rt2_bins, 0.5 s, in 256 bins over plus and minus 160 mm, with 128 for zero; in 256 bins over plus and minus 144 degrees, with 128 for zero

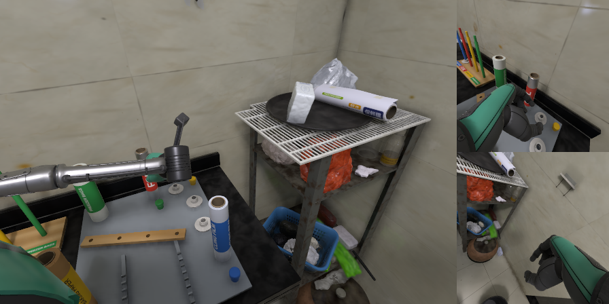R 394 -301 1131, 0 0 -100, 99 -14 0, 11, tips 14 28 124, 15 65 125, 7 44 74, -10 41 66, -22 39 60. L 499 464 980, 69 21 -69, 29 -96 0, 23, tips 15 -20 124, 15 -74 125, 6 -43 74, -10 -40 66, -21 -39 60. Base. Head 29 28. Camera 117 44 1361, 73 43 -54, 48 -88 -4

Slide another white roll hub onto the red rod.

0 128 128 128 128 128 128 225 128 128 128 128 128 128 128 128 128 128 128 128 128 128 128 155 150 93 128 128 147 193 128 128 128 128 128 128 128 128 128 128 128 128 128 128 128 128 128 128 128 128
